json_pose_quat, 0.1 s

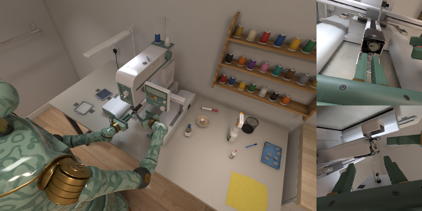R 584 -118 175, 36 89 -28, -93 38 0, 59. L 549 -23 135, 99 -2 -17, -2 -100 2, 10. Base. Camera 58 -568 1014, 57 35 -74, 52 -86 -1
{"right": {"position": [0.584, -0.118, 0.175], "rotation": [0.496, -0.446, 0.666, 0.334], "gripper": 0.059}, "left": {"position": [0.549, -0.023, 0.135], "rotation": [0.012, 0.763, -0.002, 0.646], "gripper": 0.010}, "base": [0.000, 0.000, 0.000]}

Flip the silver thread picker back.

{"right": {"position": [0.584, -0.118, 0.174]}, "left": {"position": [0.550, -0.023, 0.134], "rotation": [0.012, 0.763, -0.001, 0.646], "gripper": 0.013}}
